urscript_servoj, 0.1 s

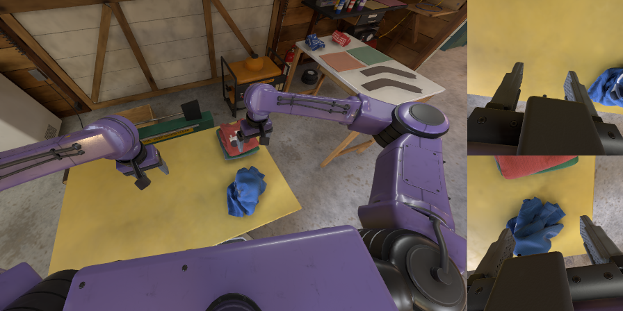R joints 97 43 84 110 -53 -105 87, 464 -133 199, 1 -1 -100, 21 -98 1, 94. L joints 124 67 61 136 -53 -98 109, 374 215 224, 8 1 -100, 22 -98 0, 60. Torso joints 785. Base. Head -8 58. Camera 118 -10 686, 53 -7 -85, -14 -99 0
servoj([1.6900, 0.7591, 1.4591, 1.9170, -0.9304, -1.8352, 1.5144]) # right
rq_move(0) # right
servoj([2.1665, 1.1678, 1.0712, 2.3762, -0.9296, -1.7190, 1.8983]) # left
rq_move(92) # left
set_torso([0.785])
set_base([0.000, 0.000, 0.0000])
set_head([-0.1385, 1.0105])

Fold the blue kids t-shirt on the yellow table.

servoj([1.6910, 0.7717, 1.4713, 1.9423, -0.9057, -1.8601, 1.5396]) # right
servoj([2.1640, 1.1655, 1.0708, 2.3722, -0.9314, -1.7174, 1.8957]) # left
set_base([0.000, 0.000, 0.0004])
